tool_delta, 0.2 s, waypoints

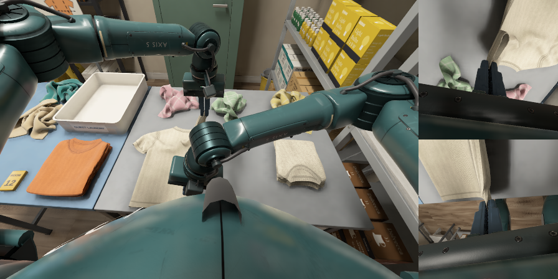R -55 429 175, -27 96 0, 96 27 -5, 3. L -15 366 410, -1 100 0, -100 -1 5, 3. Base. Head 3 51. Camera 1351, 0 78 63, 100 0 0

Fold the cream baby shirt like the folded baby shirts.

R500525513496500500497 L500476520500500500498 B500500500
